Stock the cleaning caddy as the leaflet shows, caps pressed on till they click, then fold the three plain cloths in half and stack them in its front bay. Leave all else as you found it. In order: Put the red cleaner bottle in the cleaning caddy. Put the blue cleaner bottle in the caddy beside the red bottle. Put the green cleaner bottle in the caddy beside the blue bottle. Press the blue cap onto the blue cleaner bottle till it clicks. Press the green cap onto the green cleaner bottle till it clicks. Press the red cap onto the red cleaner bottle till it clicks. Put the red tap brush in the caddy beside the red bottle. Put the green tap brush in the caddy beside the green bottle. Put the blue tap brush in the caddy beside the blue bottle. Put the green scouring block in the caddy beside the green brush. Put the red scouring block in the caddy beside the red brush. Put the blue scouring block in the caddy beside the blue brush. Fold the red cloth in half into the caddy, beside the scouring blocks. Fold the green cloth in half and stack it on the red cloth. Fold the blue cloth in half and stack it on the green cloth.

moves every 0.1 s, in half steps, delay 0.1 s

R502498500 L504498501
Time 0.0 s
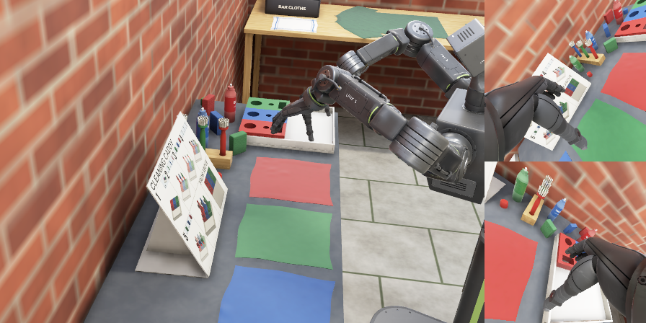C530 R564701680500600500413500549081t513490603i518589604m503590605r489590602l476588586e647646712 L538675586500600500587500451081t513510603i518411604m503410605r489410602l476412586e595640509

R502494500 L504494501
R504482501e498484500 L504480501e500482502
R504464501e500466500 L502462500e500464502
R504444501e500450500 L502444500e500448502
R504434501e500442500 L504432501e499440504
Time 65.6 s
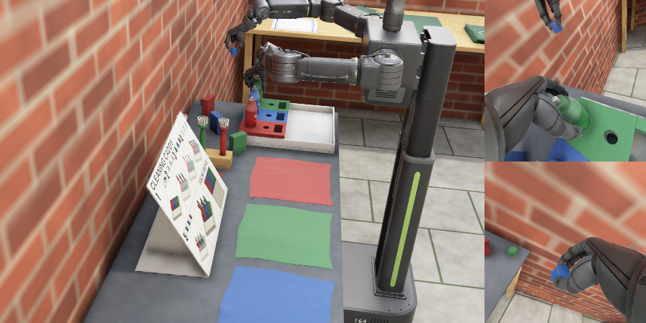C530 R494700822495598484404500530020t513521604i521553606m505555606r492536547l482535542e594656832 L519720772513598513574499433058t513496604i520425606m505426605r492466555l482468549e538662676

hold
Lr500501501
Ll500499501
L502494498
L502476498
L502452498
L503420497
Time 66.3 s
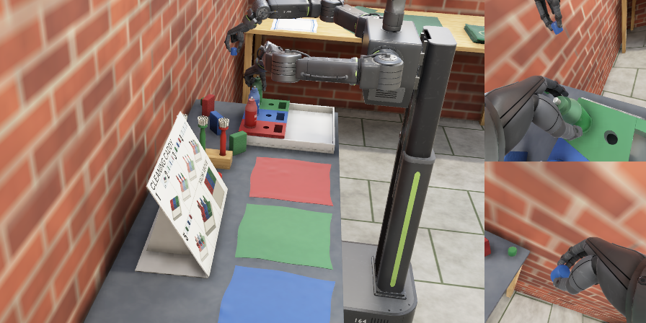C530 R494700822495598484404500530020t513521604i521553606m505555606r492536547l482535542e594656832 L519718772513598513574499433058t513496604i520425606m505426605r492466556l482467550e538662676

L503396497
L502382490
L501384478
L495406448498498502500
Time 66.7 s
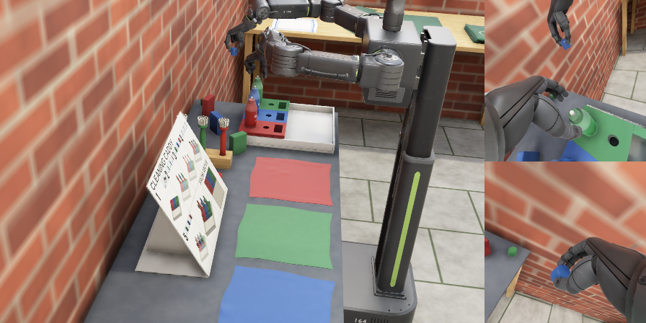C530 R494700822495598484404500530020t513521604i521553606m505555606r492536547l482535542e594656832 L519703771513598513575499433058t513496604i520425606m505426605r492466556l482467550e538655674

L491432418495496503500e496458434
Re497494497 L488462393493494505500e496468411
L485480380491492504500e500474406
L486492374491492504500
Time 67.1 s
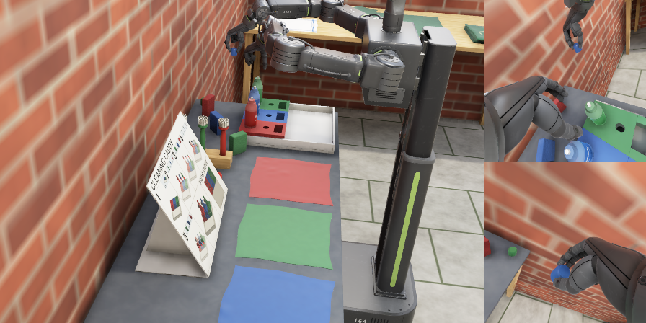C530 R494700822494598484404500529020t513521604i521553606m505555606r492536547l482535542e594656832 L517692760511599511576499435058t513496604i520425606m505426605r492466556l482467550e537648665

L484496374491492506500
Rt504522493 L484500374491494506500
L484500374491494504500
L484500372491494504500e524496397
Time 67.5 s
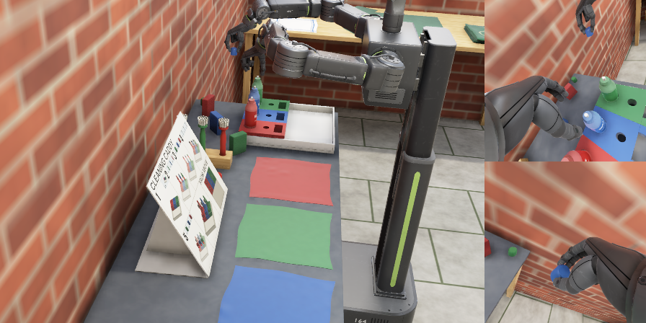C530 R494700822495598484404500530020t513521604i521553606m505555606r492536547l482535542e594655832 L514692740507599507579499438058t513496604i520425606m505426605r492466556l482467550e538646648

L484498372491492504500e529494400
L486498372491492504500e536494399
Rt502523492i497487495 L486500372491492504500e539502404
L484500372491492504500e545502403
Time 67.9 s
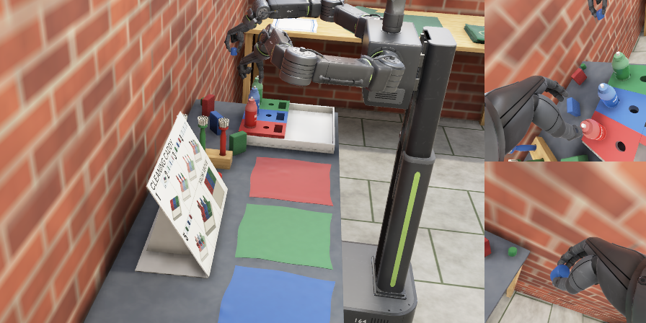C530 R494700822495598484404500530020t514521604i521553606m505555606r492536547l482535542e594655832 L512691721504600504581499441058t513496604i520425606m505426605r492466556l482467550e542645632

Rt502524491m500489495 L484500374491492504500
Rt502525491i498486495 L484500374493494505500
L486500374492494507500
Rt502526491m499489495 L484500374492492507500
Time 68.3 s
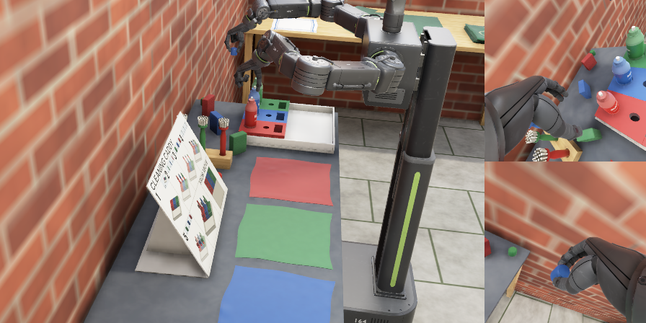C530 R494700822495598484404500530020t514521604i520553606m506554605r492536547l482535542e594655832 L509691701502600500583499445058t513496604i520425606m505426605r492466556l482467550e550646617

Rt502526490 L486498374491492506500
Rt502527490i497485495m499488495 L484498374491492504500
L486498374491492504500e564510438
Rt503528489i497485494 L485498376491492504500e565508442
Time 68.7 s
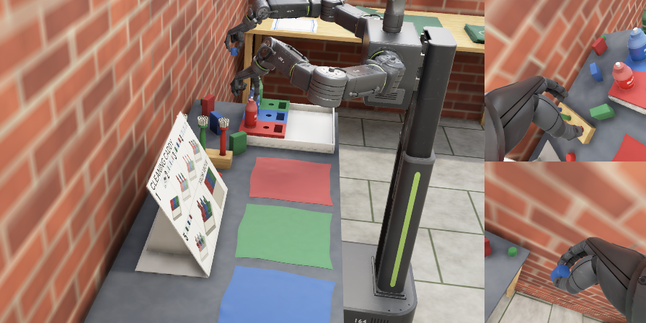C530 R494700822495598484404500530020t513521604i521552606m505555605r492536547l482535542e594655832 L506691681498600496586499448058t513496604i520425606m505426605r492466556l482467550e560649605

L485498376491492506500
L485500376491494506500
L483506378492494507500
L477522385493494505500
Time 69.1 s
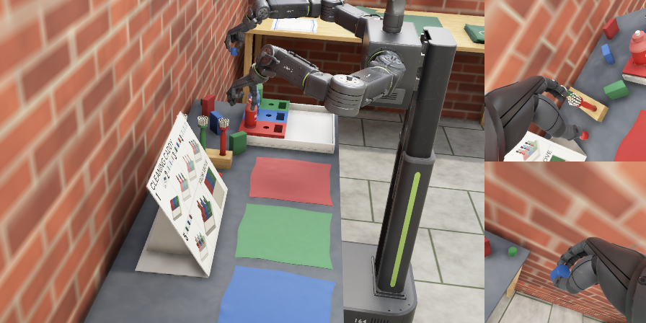C530 R494700822495598484404500530020t513521604i521552606m506555605r492536547l482535542e594655832 L503691662496600491587500452058t513496604i520425606m505426605r492466556l482467550e571651596

L471542396493494505500
L466570421
L461590445
L460606465498498502500
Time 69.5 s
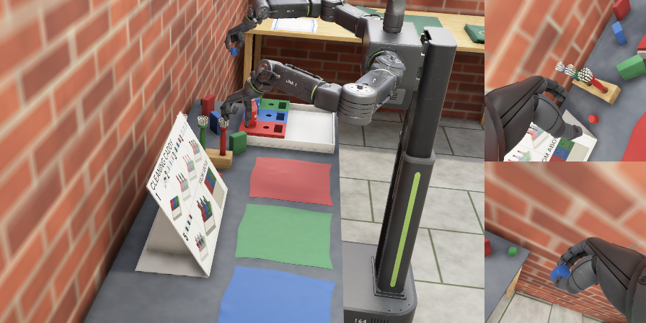C530 R494700822495599484404500530020t513521604i521552606m506555605r492536547l482535542e594655832 L499698646494599488589500454058t513496604i520425606m505426605r492466556l482467550e578654591

L460612477
L460616485e463522519
L460614487e458520526
L465610493
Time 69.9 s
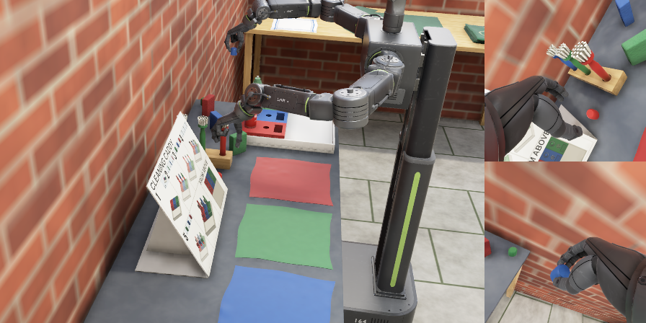C530 R494700822495599484404500530020t513521604i521552606m506555605r492536547l482535542e594655832 L492716642494599487589500455058t513496604i520425606m505426605r492466556l482467550e575658592

L472600496
L480582500
L487560501
L493536503
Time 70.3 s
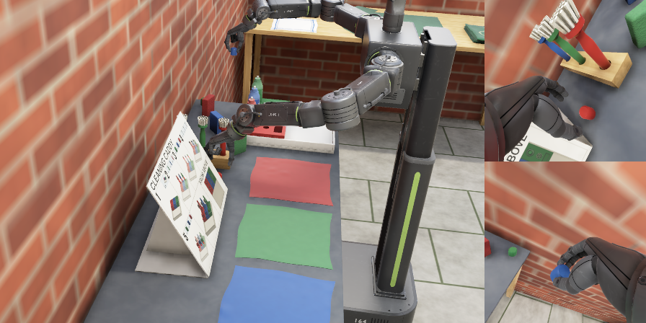C530 R494700822495599484404500530020t513521604i521552606m506555605r492536547l482535542e594655832 L487731641494599487589500455058t513496604i520425606m505426605r492466556l482467550e570662596

hold
hold
hold
hold
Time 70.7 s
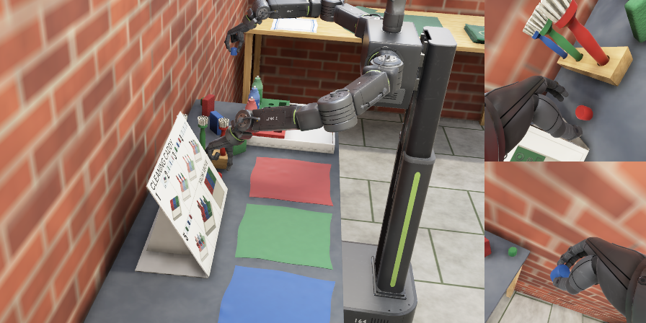C530 R494700822495599484404500530020t513521604i521552606m506555605r492536547l482535542e594655832 L486734642493599487589500455058t513496604i520425606m505426605r492466556l482467550e568663597

hold
hold
L502500502
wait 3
Lt500499500m500501500
L502504500t500494500i500504500m500505500
L502510500
L502520500i500504500m500504500
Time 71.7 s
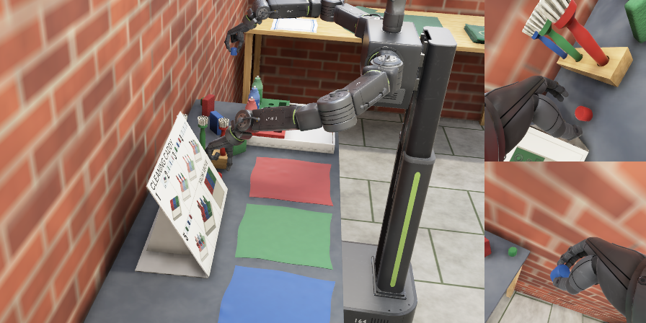C530 R494700822495599484404500530020t513521604i521552606m506555605r492536547l482535542e594655832 L486735642493599487589500455056t513495604i520426606m505427605r492466556l482467550e568663598

L502526500t500499500i500500499m500501500
L502530500t500493500i500503500m500504499r500500499l500500499
Rt505528489m499487494 L502532500t499500500i500502500m500501500r499500500l500501500
L502530500
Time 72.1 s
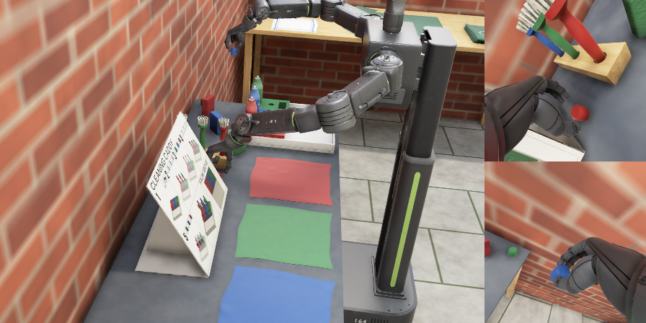C530 R494700822495599484404500530020t513521604i521552606m506555605r492536547l482535542e594655832 L486738642494599487589500454047t513490604i520429605m505431605r492466556l482467550e567665598

L502528500t500503500
L500522500m500499500
L502518500r501500500
Ll500499500
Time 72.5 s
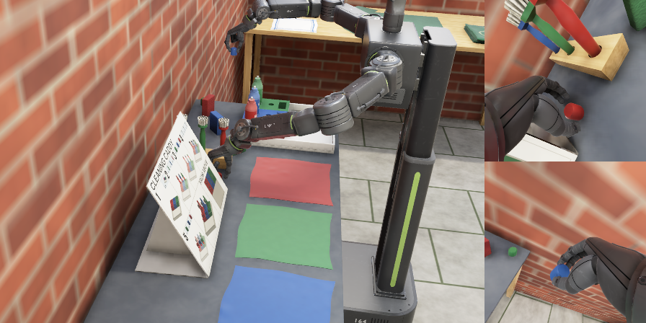C530 R494700822495599484404500530020t515521604i521553606m505554605r492536547l482535542e594655832 L486743642494599487589500455046t512490604i520431605m505432605r491467556l482468550e566667599

Rt502528489i496484494 L502504498
hold
hold
hold
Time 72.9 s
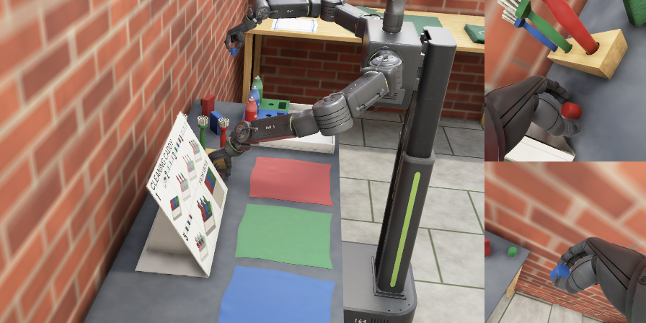C530 R494700822495599484404500530020t515521604i521553606m505554605r492536547l482535542e594655832 L486745642493599487589500454046t513490604i520431605m505431605r492467556l482467550e565667600

Rt501529489 Lt500497500i500503500m500503500
Lt500495500i500505500m500505500
Rt501530488i497483494 L502498500i500505500m500505500
Rt502530488 Lt500495500i500505500m500505500
